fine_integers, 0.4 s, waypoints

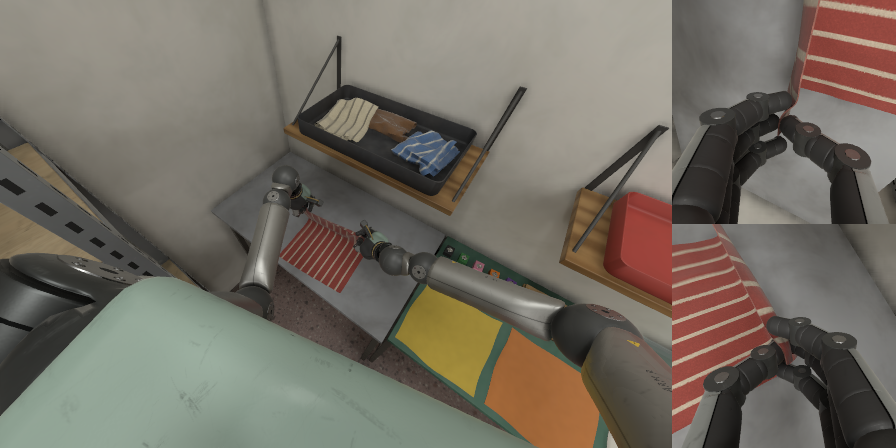R 570 118 111, 55 49 -67, 80 -55 25, 0, tips 0 -4 145, 23 -5 144, 0 10 150, -23 -4 144. L 610 364 118, 33 3 -94, -94 7 -33, 0, tips 0 6 142, 23 -3 144, 0 -11 147, -23 -3 144. Base. Head 23 54. Camera 123 29 828, 53 22 -82, 39 -92 0
57018,11774,11061,-23526,-14004,-11898,0,0,-437,14479,2303,-451,14365,0,1042,15022,-2303,-368,14378,61029,36399,11782,-19497,20876,-2945,0,0,564,14245,2303,-283,14442,0,-1130,14696,-2303,-300,14352,0,0,0,3971,9499

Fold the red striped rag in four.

53524,12265,9606,-23789,-14128,-11603,0,0,853,13770,2303,-391,14371,0,-671,14327,-2303,-395,14364,57216,36989,10164,-19762,21215,-2406,0,0,-139,13889,2303,-349,14438,0,-257,14347,-2303,-306,14348,-7,12,0,3946,9482
